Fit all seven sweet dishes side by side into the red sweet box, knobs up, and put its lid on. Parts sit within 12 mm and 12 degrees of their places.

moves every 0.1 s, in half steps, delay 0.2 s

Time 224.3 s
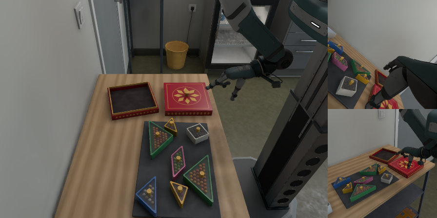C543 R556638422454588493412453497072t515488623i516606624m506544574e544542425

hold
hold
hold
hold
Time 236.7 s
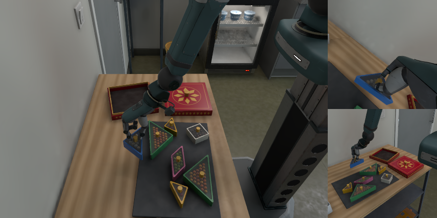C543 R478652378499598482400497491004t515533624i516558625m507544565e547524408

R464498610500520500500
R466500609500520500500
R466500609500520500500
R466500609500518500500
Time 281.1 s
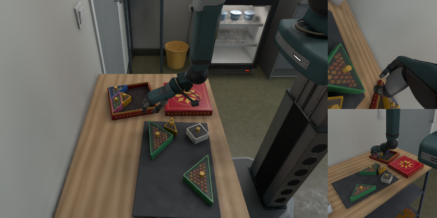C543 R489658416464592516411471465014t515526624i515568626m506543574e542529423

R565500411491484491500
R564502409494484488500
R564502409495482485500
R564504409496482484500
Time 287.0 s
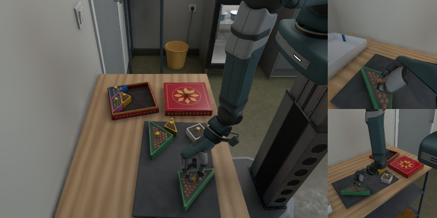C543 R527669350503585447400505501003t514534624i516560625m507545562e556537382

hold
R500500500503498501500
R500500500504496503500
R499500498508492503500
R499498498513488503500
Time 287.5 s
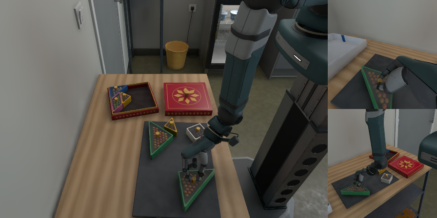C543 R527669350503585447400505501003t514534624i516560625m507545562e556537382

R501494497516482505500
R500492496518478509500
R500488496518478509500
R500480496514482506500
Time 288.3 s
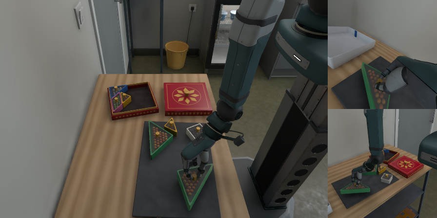C543 R527665350506593464402499480003t515534624i516560625m507545562e558530382

R461466551500514500500
R447476572500520500500
R438482585500524500500
R436488591500526500500
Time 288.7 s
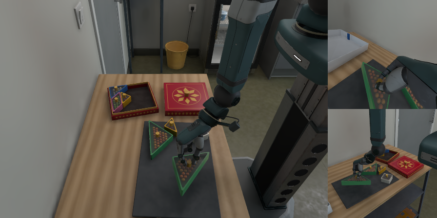C543 R523655356504593465401499486003t515534624i516560625m507545562e558520388

R439492592500524500500
R438492594500524500500
R439494596500524500500
R442496597500524500500
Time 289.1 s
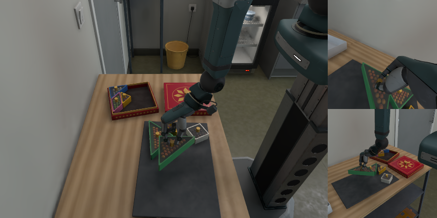C543 R510652374498593464400499503003t515534624i516560625m507545562e552518400

R444498598501522502500
R445500600501522502500
R446500602500522500500
R446500602500522500500
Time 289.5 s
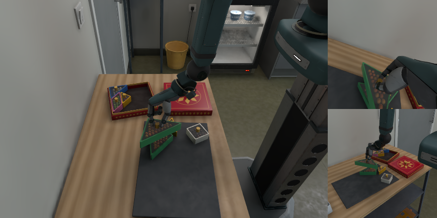C543 R497651393492593465402499521003t515534624i516560625m507545562e548518413

R450502600500520500500
R453504601500520500500
R453506602500520500500
R453508602500520500500
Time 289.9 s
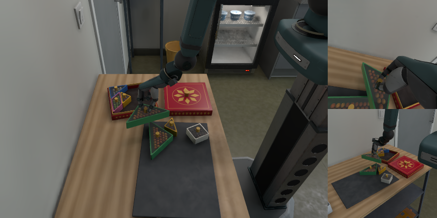C543 R485652414486593467407499536003t515534624i516560625m507545562e545519425

R458512598501518502500
R462514589501516502500
R470518574500512500500
R479520556500508500500
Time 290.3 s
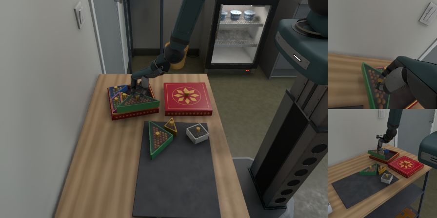C543 R476654434482593469413499549003t515534624i516560625m507545562e544524437

R490522532501504502500
R497520515501502502500
R500512504t502507498i501494498
R501504502
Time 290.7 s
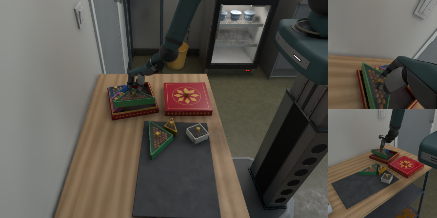C543 R470659446479593471417499555003t515534624i516560625m507545562e542530443

hold
R500500500
hold
hold
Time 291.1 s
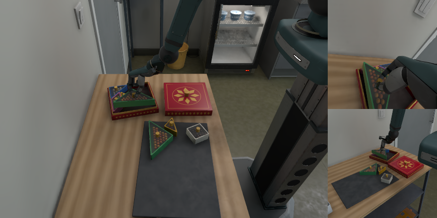C543 R470660446479593471417499555003t516535624i516560625m507545562e542531443

hold
R500502500502498499500
R499504498503494496500
R499508498506492495500
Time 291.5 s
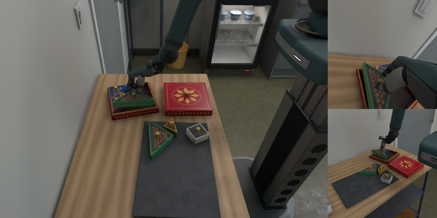C543 R470660446479593471417499555003t516535624i516560625m507545562e542531443

R498512496509490495500
R499522498505492497500
R499528498
R496530497
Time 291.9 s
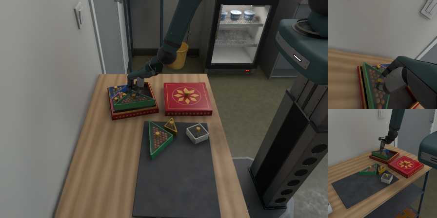C543 R470662446484595474414499550003t516535624i516560625m507545562e542533443

R495528496500498500500
R494524496
R495520496t500507497
R496512497
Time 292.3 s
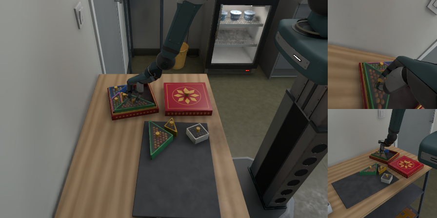C543 R470668445485595475413499549003t516535624i516560625m507545562e540538443

R500506500
hold
hold
hold
Rt500503499i501497499
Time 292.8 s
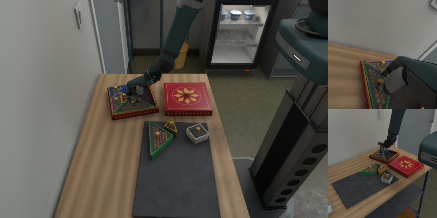C543 R469671445485595474413499549004t516534624i516561625m507545562e540542442

Rt500501500i500500501
Rt500498500i500502500
Rt500496500i500504500
Rt500494500i500505499m500500502
Rt499494500i499505500m500499507
Rm500498508
Rm500498505
R500494500m500499504
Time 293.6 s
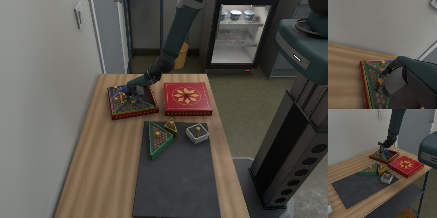C543 R469671445485595474413499549011t516529624i516565625m507545564e540542442

R500486500
R502478499505494502500t500500501
R503474496512486505500m499501502
R504472491516480510500
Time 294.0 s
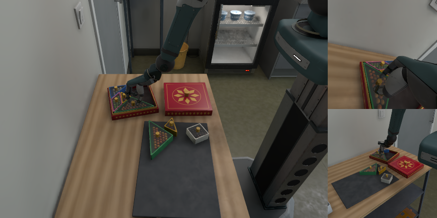C543 R469669445485595474413499549013t515526624i515568625m507542572e540540442

R507472483520478512500
R514476475522474513500m500501501
R518478469523474515500
R522484464522474513500
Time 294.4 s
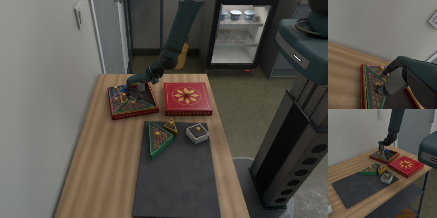C543 R470664443481597483408488536014t515526625i515568625m506543573e541535441

R523486461524472512500
R525488456525472510500
R527490452524472508500
R529492447523472506500
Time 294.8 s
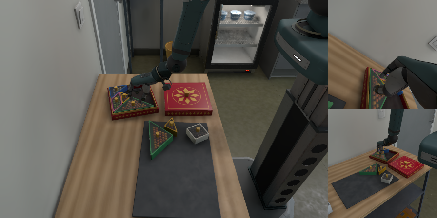C543 R474660437474596496404474514014t515527625i515568625m506544574e541532437

R531492446524470503500
R532494443523470502500
R532498443523470497500
R532500443523470493500
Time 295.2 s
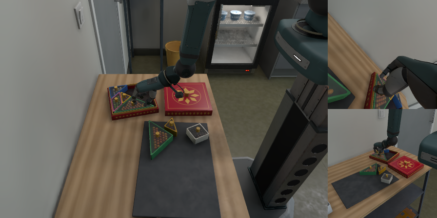C543 R480658427469595508405470489014t515527625i515568625m506544574e541530430

R530502444522470491500
R528504445522470491500
R530506449522470491500
R529506451521470492500
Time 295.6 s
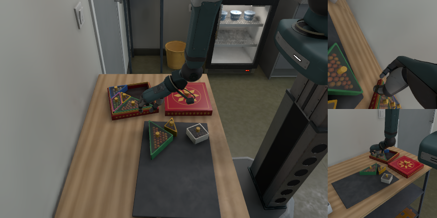C543 R486657416469594517410477463014t515527625i515568625m506544574e543527422

R526508453521470494500
R525512456521470494500
R524516459521470496500
R520518465519472497500
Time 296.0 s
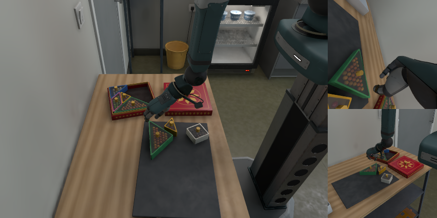C543 R492659407470592525418488444014t515527625i515568625m506544574e544525415

R517518471515478499500
R511516481511484499500
R506514490507490501500
R504512495
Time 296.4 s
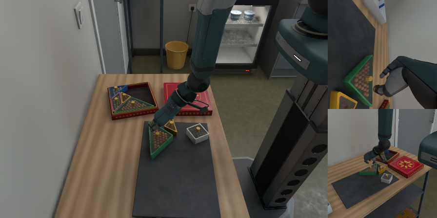C543 R497662399465588532433501426014t515527625i515568625m506544574e545527409

hold
hold
R499500498
hold
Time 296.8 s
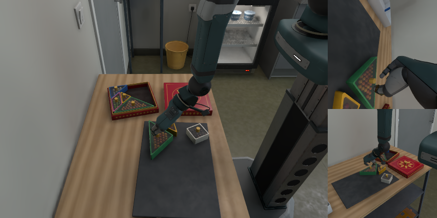C543 R497665398464587533436503423014t515527625i515568625m506544574e545529408

hold
hold
R500506500
R500514500
R500522500
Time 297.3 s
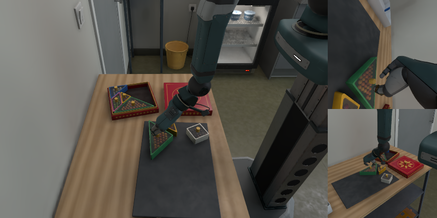C543 R497665398464587533436503423014t515527625i515568625m506544574e545529408

R500524500t500506500i500494500
R500518500i501489500
R502512499t500506500i500495500
Rt500506500i501494500
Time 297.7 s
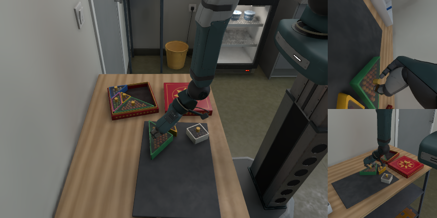C543 R497669398464587533436503423010t515529625i515565626m506544574e544533408

Rt500503499i500497499
Rt501506498i501493498m500500498
Rt501507497i501492497m500500497
Rt501509497i502491497m500500497
Rm500500497
Ri501492498m500500497
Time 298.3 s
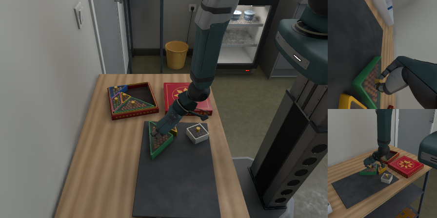C543 R497670397464587533436503423003t515533624i516559625m506544572e544534408

R499494498m500500497
R502488495500498500500
R505488479502494499500m500500497
R509492464500492500500
R510498459500492500500
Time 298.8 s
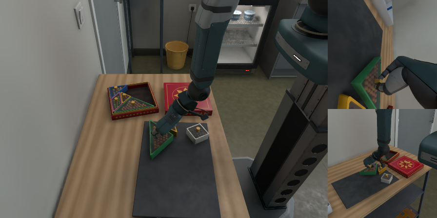C543 R498669397464587533436503423003t515533624i516559626m506544568e544533407

R510502466500492500500m500500497
R505506479
R503510492
R501506497497502499500
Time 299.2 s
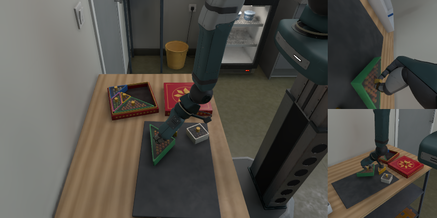C543 R499668390462587531441503419003t515533624i516559626m506544565e546533403

R501500497495506496500
R501498497492510493500
R502498499487516491500
R502496499483522489500
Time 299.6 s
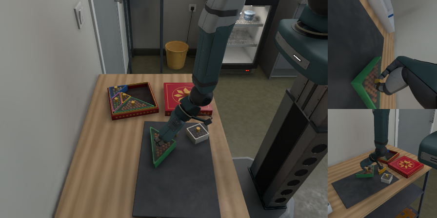C543 R500670388463588530440502420003t515533624i516559626m506544564e546534402

R503496496480526488500
R503498496479528486500
R503498496479528486500
R502498495479528486500
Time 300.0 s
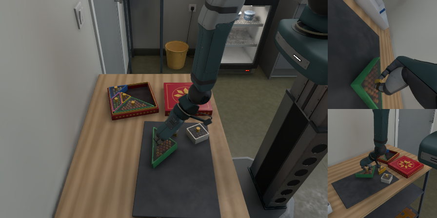C543 R500669388473593525431499428003t515534624i516559626m506544563e546532403

R502498495480528488500
R502498495480528488500
R502500495478530489500
R502500495479530490500
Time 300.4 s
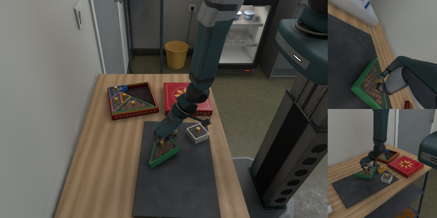C543 R501669386488598514416497446003t514534624i516559626m506544563e546531403

R502500495479530490500
R502498495478530493500
R502498495477530494500
R502500495478528496500
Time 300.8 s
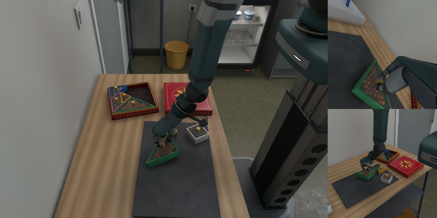C543 R502669385497600502407497464003t514534624i516559626m506544563e546531404

R502500495476528497500
R502502495476528497500
R502502495476528497500t502507498m500501499
R503502496479524497500
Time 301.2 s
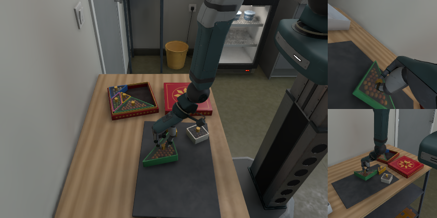C543 R502669383499599485401497485003t514534624i516559626m506544563e546532404

R501500497482520500500
R499500498487514500500
R499500498493508499500t501506499i501493498
R499502498t500502499i500498499
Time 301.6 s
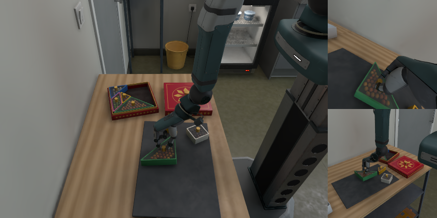C543 R503669381497595468400499506004t515534624i516559626m506545563e545534404

R500504500t500499500i500501500
Rt500497500i500503500
Rt500495500i499505500
R500500500t500493500i499508500m500498504
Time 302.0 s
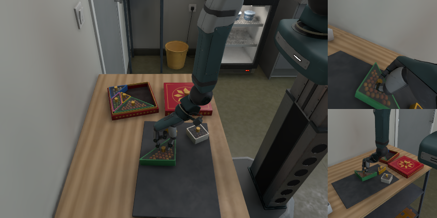C543 R502670381496594465400499510005t515533624i516559626m506545563e545535404

Rt501496500m500499504
Ri500503500m500499507
Rm500500504
R500500500501498502500
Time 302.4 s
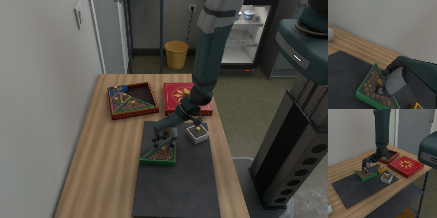C543 R503670381496594465400499510014t515526624i515567626m507544566e545535404

R500500500504494500500m500500502
R499498498509490500500
R498496496514484502500m500500502
R500496496519478502500m500500502
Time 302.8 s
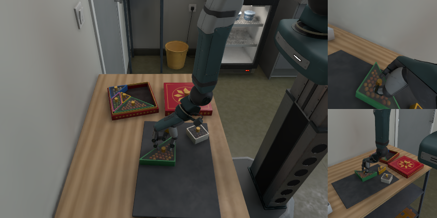C543 R503670381496594466400499508015t515526624i515568626m507544570e545535403

R500496496521474503500m500500502
R500496496524470503500m500500502
R500496496524470503500m500500502
R500498496522470504500
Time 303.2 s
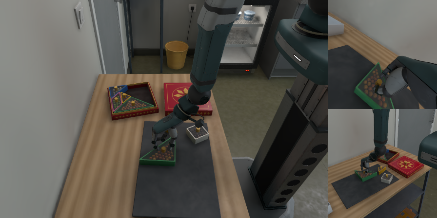C543 R502669380499598478400497492015t515526624i515568626m507543572e546533403

R502500495521470505500
R502500495521470505500
R500500496520470508500
R500498496519470511500
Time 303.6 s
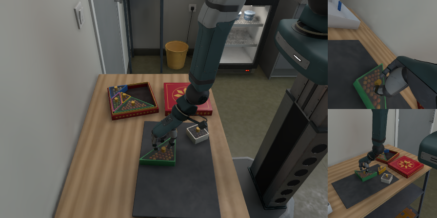C543 R503669380499600495405497470015t515526624i515568626m507543574e546531402

R503500496519470511500
R504500495519472511500
R505500497517472511500
R504500498514476511500
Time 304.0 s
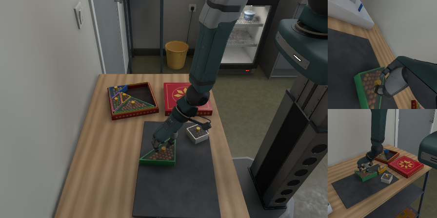C543 R502669380492599509414497449015t515526624i515568626m507543574e547531400

R502502499511482508500
R502502499507488505500
R502500499505492504500
hold
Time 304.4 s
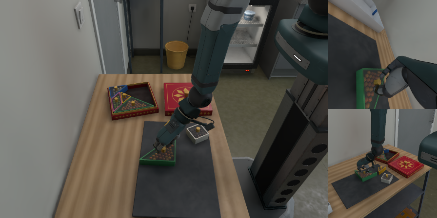C543 R503669380483597517423497436015t515526624i515568626m507543574e548531399

R500500500502498499500
hold
R500500500500500500500
hold
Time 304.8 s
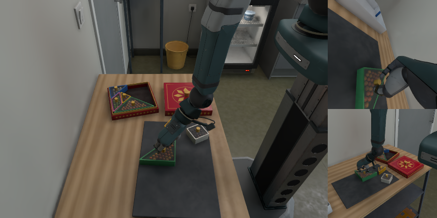C543 R503669380480596519427498432015t515526624i515568626m507543574e548532399

hold
hold
R501502502498502501500t500506500i501493500
R501504502t500511500
R501506502499502498500i500493499
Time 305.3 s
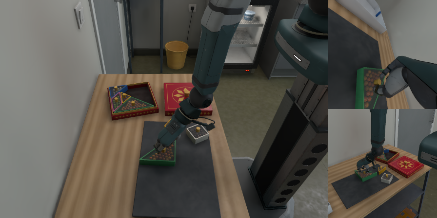C543 R503669380479596519427498432015t515526624i515568626m507543574e548532399

Rt500504500i500494500
Rt500500499i500496499
Rt500504498i501492498m500500497
Rt501507498
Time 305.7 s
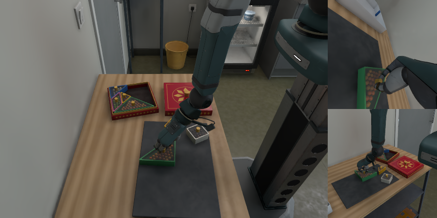C543 R503670380480596519426498433003t515534625i515561626m507543574e547532399

Rt501509498i501492498m500500497
Rm500500497
Rm500500497
R500498500497502499500m500500497
R501498497496506497500
R503496496492512493500m500500497
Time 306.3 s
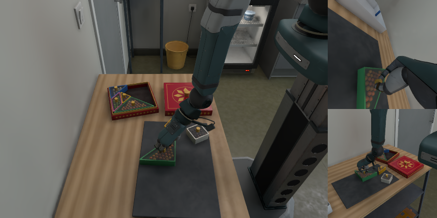C543 R503670380480596519426498433003t515534624i516559626m507543570e547532399

R504496494488518490500
R504496491483524489500m500500497
R506498490480526488500
R505498488478528489500m500501498
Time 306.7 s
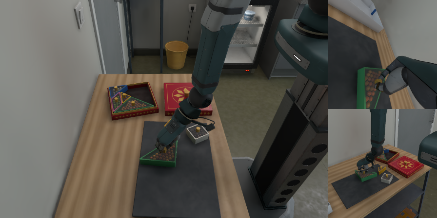C543 R504670379486598514421498439003t515534624i516559626m507544566e548531399

R505500488478530489500
R504500487478530489500
R504500487478530491500
R504500487476530492500
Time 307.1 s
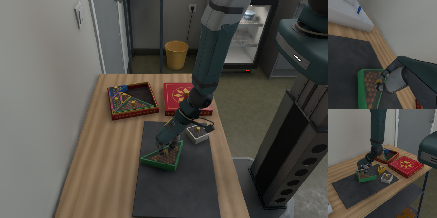C543 R505669376495600503411497455003t515534624i516559626m507544564e548531398

R504500487477528494500
R503500487475528495500
R503502487475528495500
R502502490478524496500
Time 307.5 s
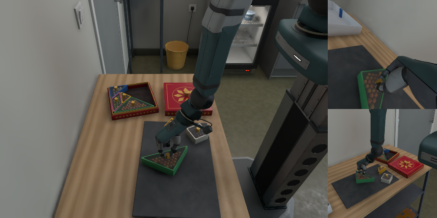C543 R506669373501599484402497478003t515534624i516559626m507545564e548532397

R501500493481520498500
R500500496486514498500
R500502496492508497500t502506498i501494498m500500499
R501502497497504499500t500502499i500498499
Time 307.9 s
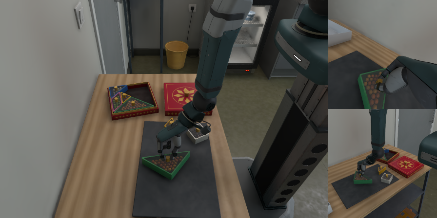C543 R506669370499595468400498497003t514534624i516559626m507545564e548534397

R500504500t500499500i500501500m500500501
R500504500503498501500t500497500i500503500m500500501
R500502500504494500500t500495500i500505500
R499498498510490502500t500492500i499509500m500500503
